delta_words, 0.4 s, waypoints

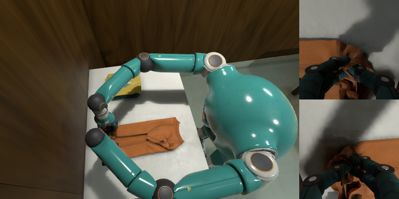R -225 830 331, 2 100 -9, 99 -1 12, 0, tips 0 -5 142, 12 8 145, -12 7 145. L -209 831 224, 0 100 8, -99 1 -10, 0, tips 0 4 142, 12 -6 145, -12 -5 144. Base. Camera 1660, -2 85 52, 100 2 0

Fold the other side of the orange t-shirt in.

R left 24 down 20 near 1 tipright 3t500515491i500486493m500486493 L left 24 down 19 near 3 tipright 2t500486491i500514493m500514493 B500500500
